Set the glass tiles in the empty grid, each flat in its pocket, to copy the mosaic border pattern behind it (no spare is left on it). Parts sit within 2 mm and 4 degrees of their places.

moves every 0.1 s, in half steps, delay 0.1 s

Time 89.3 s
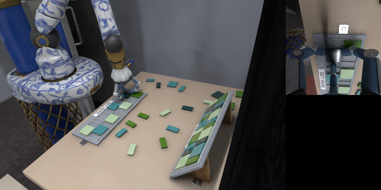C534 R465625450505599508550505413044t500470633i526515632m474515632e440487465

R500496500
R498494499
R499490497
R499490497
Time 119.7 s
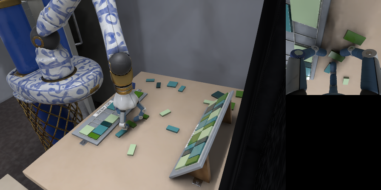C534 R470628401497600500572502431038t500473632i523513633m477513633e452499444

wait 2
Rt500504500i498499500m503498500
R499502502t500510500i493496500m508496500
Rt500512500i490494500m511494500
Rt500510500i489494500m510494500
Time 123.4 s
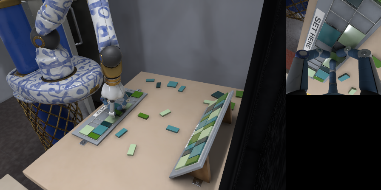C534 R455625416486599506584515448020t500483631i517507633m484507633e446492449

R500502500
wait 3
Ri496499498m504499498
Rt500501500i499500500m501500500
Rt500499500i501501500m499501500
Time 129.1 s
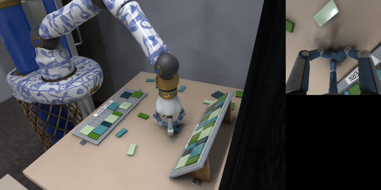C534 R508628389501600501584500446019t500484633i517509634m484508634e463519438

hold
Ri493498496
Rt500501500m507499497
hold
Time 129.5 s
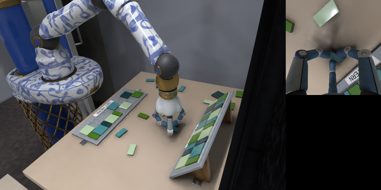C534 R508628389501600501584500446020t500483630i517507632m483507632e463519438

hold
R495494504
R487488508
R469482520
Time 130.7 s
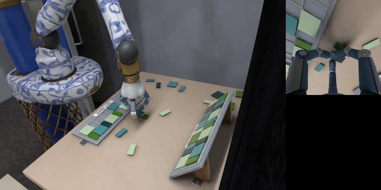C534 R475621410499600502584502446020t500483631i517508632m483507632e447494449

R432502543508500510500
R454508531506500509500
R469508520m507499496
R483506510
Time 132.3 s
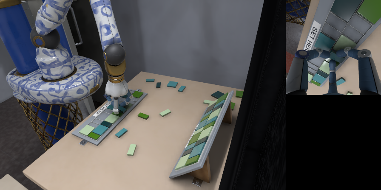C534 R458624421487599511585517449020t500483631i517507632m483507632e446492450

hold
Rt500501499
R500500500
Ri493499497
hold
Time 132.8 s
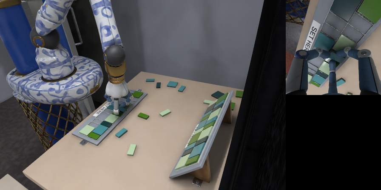C534 R458625421487599511585517449020t500483631i517507632m483507632e446493450

hold
Ri496499498m503499498
Rt500500501i500500499m500499500
Rt500499500i501500500m499500500
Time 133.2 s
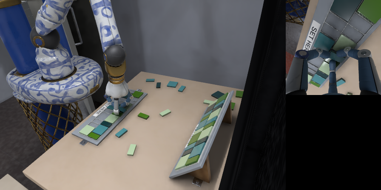C534 R458625421487599511585517449020t500483630i517508633m483507632e446493450

Rt500498500i502501500m498501500
Rt500497500i503502500m497502500
Rt500495501i504503500m496504500
Ri503503500m498504500
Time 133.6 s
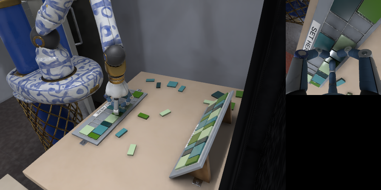C534 R458625421487599511585517449024t500481631i518508632m481507632e446493450

Rt500497501
Ri500502500m500502500
Rt500499501
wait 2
R504490505499502502500t500497500i503502500m497502500
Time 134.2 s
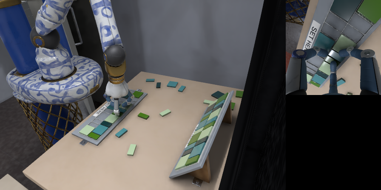C534 R458625421487599511585517449032t500476633i521512632m479512632e446493450

R511478512497506501500
R525474527496516499500i502501500
R538476541494528498500
R554480559491540499500
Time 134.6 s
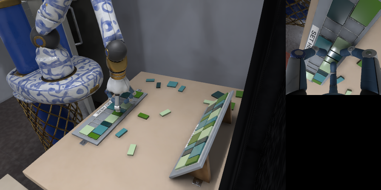C534 R461621424487599510581516444037t500473633i523514632m477513632e445491454

R568482574491550499500
R579488583491558496500
R584494590489562495500e503518587
R585498592489564495500e505526591
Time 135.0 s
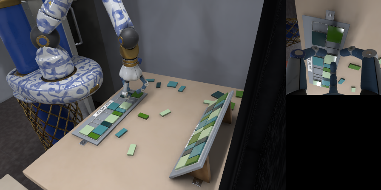C534 R475617439492599507557511418038t500473633i523513632m477514633e444490469

R583504594492562494500e507532585
R579508586493558493500e507536575
R569514577493552493500e506540565
R556516560496542492500e508538552
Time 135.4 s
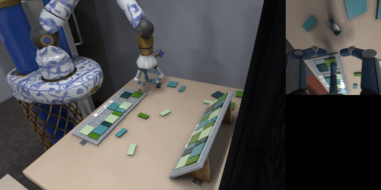C534 R493618459497600503515504401038t500473633i523513632m477514633e446498487

R543518547497534493500e508534537
R528520529499522497500e509526523
R514518515499512497500
R507512505
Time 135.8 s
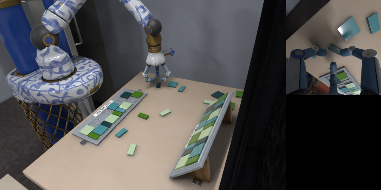C534 R502622470500600501490501400038t500473633i523513632m477514632e448505497

hold
R500502500
hold
hold
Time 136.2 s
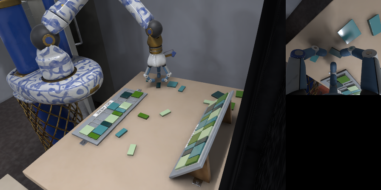C534 R503623471501600501488501401038t500473633i523513632m477514633e448506497

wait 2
R498508499
R498518499
R500522500
R500520500
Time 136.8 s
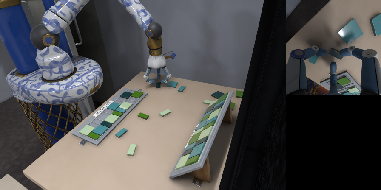C534 R503626471501600501488501401038t500473633i523513632m477514632e449507497

R499512502
hold
R500500500
hold
Rt500504500i498499500m502499500
R500502500t500510500i493496500m507496500
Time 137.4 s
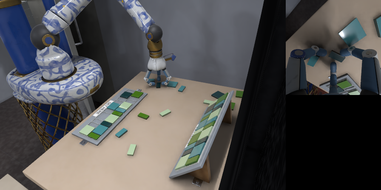C534 R503628471501600501488501401038t500473633i523513632m477514632e450509497

R498502499t500512500i490494500m510494500
Rt500510500i490494500m510494500
Rt500498499i498499499m502499499
Rt500499498i496498496m504498496
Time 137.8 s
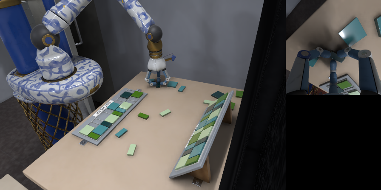C534 R503628471501600501488501401020t500484633i517509634m483509634e450509497

Rt500500498i494498495m506498495
Rt500502498i494498496m506498496
R500500500t500501499
hold
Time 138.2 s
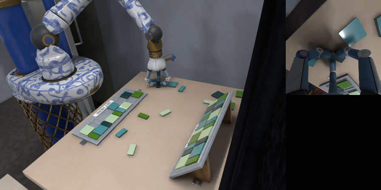C534 R503628471501600501488501401020t500484631i517508632m483508632e450509497

hold
R499490497500498500500
R495478494502494501500
R479472481502482501500
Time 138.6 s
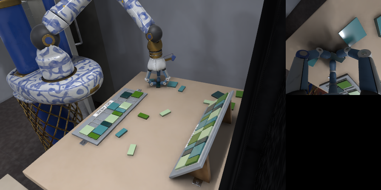C534 R503628471501600501488501401020t500484631i517508632m483508632e450508497

R465472466501468503500
R448476449502452504500
R433480435504438505500
R421486424507428505500e488454426
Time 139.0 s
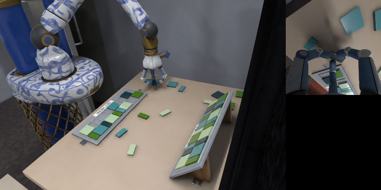C534 R496622464500600502511502401020t500484631i517508632m483508632e447500490

R417490423508424506500
R420496426507426505500
R429502434505434503500
R441504447505448503500
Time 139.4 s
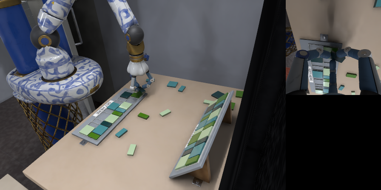C534 R479620447496600505561506421020t500484631i517508632m483508632e444491473

R453506458505458503500
R469508471503472502500
R483508483502484501500
R490506493502492501500
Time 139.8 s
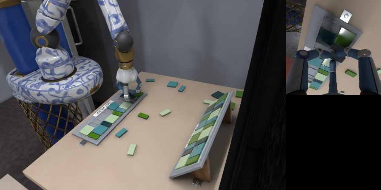C534 R469621438493600507583509444020t500484631i517508632m483508632e443489462

R495504497
hold
hold
hold
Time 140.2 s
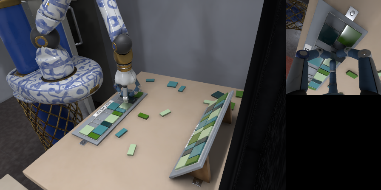C534 R467622437493599507584510447020t500484631i517508632m483508632e443489461

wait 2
R500504500
R500510500499500502500
R500512500
R500512500
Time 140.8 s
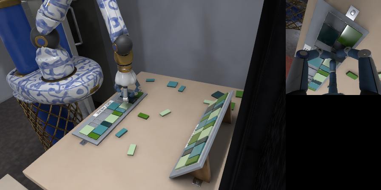C534 R467624437492599506584510447020t500484631i517508632m483508632e444490461

R500508500
hold
hold
R500500500
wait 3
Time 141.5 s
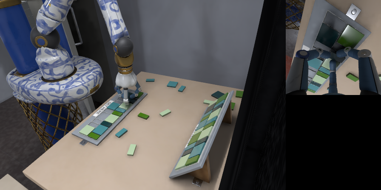C534 R467625437492599506584510447020t500484631i517508632m483508632e446491460

R498500499
hold
hold
R500500500
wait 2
Ri497499498m503499498
Ri499500500m501500500
Rt500499500i501501500m499501500
Rt500498500i502501500m498501500
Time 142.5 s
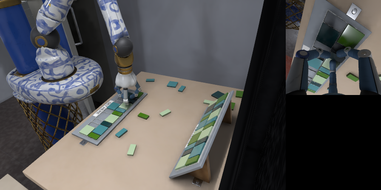C534 R467625437492599506584510447020t500484631i517508632m483508632e446491460

Rt500497500i503502500m497501500
Rt500495501i504503500m497503500
Rt500495501
Rt500496501i501502500
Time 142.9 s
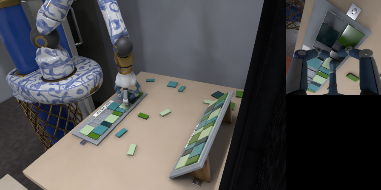C534 R467625437492599506584510447026t500480631i519510632m480509632e446491460

Rt500498501
Rt500499501
hold
hold
R506490502500502500500t500497500i503502500m497502500
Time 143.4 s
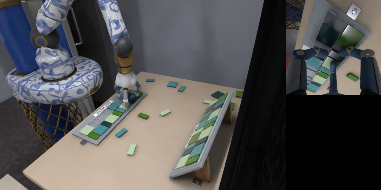C534 R467625437492599506584510447031t500476633i521511632m479511632e446491460

R515478506500508500500
R534474511497524501500
R555476516496538499500
R579480523493554500500e515520556
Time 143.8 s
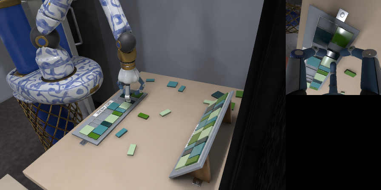C534 R472621438493600506577510437037t500473633i523513632m477513632e444490463

R599482529491570499500e523532565
R612488536492578497500e532544563
R616494536492582497500
R619500538493586495500
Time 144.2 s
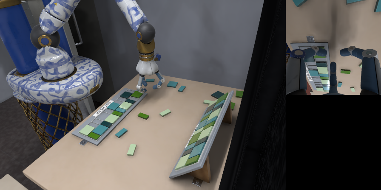C534 R494617445495600504536506407038t500473633i523513632m476513633e449497476

R618504537493584495500
R612508536495580494500
R600512530496572495500
R581516524498558496500
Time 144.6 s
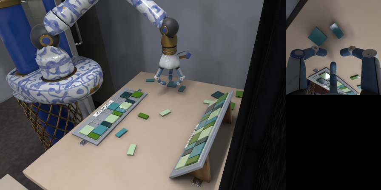C534 R518618453498600502477501403038t500473633i524513632m476513632e458512486

R564520517499546494500
R541520511499530494500
R521518505499516497500
R509512501
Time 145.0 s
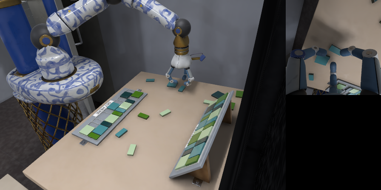C534 R530622457500600501449501414038t500473633i524513632m476513632e463523487

hold
R501502498
hold
hold
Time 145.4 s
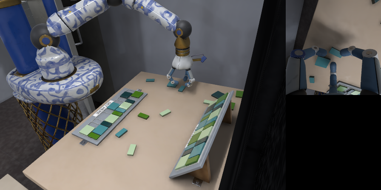C534 R531623457501600501448501415038t500473633i524513632m476513632e464525487

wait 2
R500508500500502500500
R498518499
R498524499
R500520500
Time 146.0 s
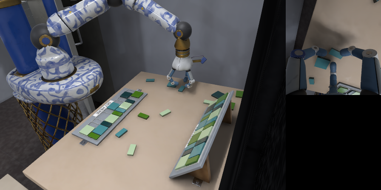C534 R531625457501600501447501415038t500473633i524513632m476513632e464526487

R500512500
R500504500
hold
hold
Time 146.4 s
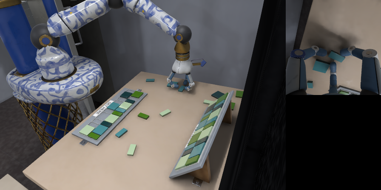C534 R531628457501600501447501415038t500473633i524513632m476513632e465527487

R498500499t500504500i498499500m502499500
Rt500510500i493496500m507496500
Rt500513500i490494500m510494500
Rt500510500i490494500m511494500
Rt500498499i498499499m502499499
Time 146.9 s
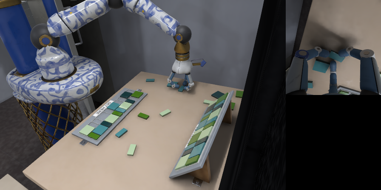C534 R530628457501600501447501415024t500482633i518510633m482510633e465527487

Rt500499498i495498496m505498496
Rt500500498i494498495m506498495
Rt500502498m506498496
hold
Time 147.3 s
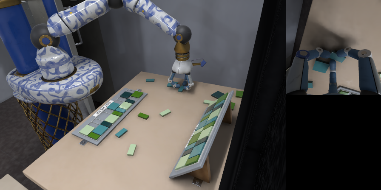C534 R530628457501600501447501415020t500484631i517508632m483508633e465527487

hold
R496490499500496500500
R489480495500490500500e491484506
R470474491500476500500
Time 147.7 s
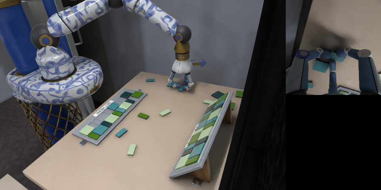C534 R530627457501600501448501414019t500484630i517508632m483508632e465527487

R449474486502462501500
R426476483503446502500
R408480478504432505500t500501500
R396486475504422505500
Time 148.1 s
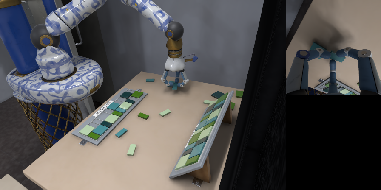C534 R520622454501600502473502404019t500484630i517508632m483508632e460516487

R390490473505418503500e464430468
R388494472507416505500
R390496473507416505500
R396500475507422505500
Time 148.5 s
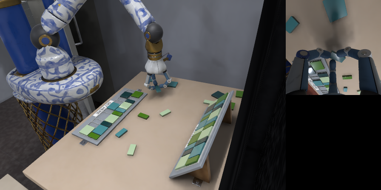C534 R497620448498600504532505405019t500484631i517508632m483508632e452500480

R404502477505430503500
R423506481506442502500
R440506485506454502500
R458508490503468502500
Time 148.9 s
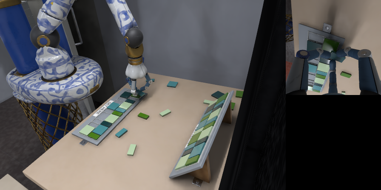C534 R477620443495600506575508434019t500484631i517508632m483508632e445491469

R473506493502482501500
R488506496502492501500
R494504498
R500502500499498502500
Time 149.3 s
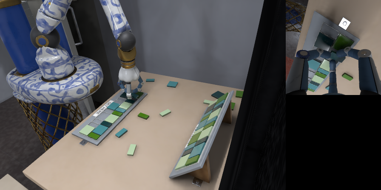C534 R471622442493600507584509447019t500484631i517508632m483508632e444490465

R500500500
hold
hold
hold
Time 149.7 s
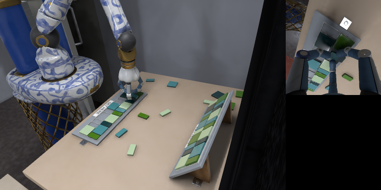C534 R470622442493600506585510448019t500484631i517508632m483508632e444490465

R499504502498500496500
R497510501497500493500
R497512501
R498512499
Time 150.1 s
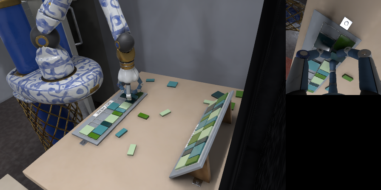C534 R470624442495600505585507448019t500484631i517508632m483508632e444490464

R500508500498500499500
R500504500
hold
hold
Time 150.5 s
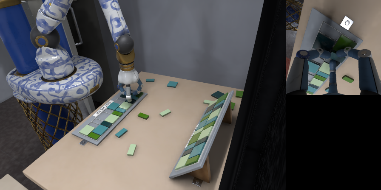C534 R470625442496600504585506448019t500484631i517508632m483508632e445490464

R500500500
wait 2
Rt500501500i497499498m503499498
Rt500501500i499500500m501500500
Rt500499500i501501500m499501500
Rt500498500i502501500m498501500
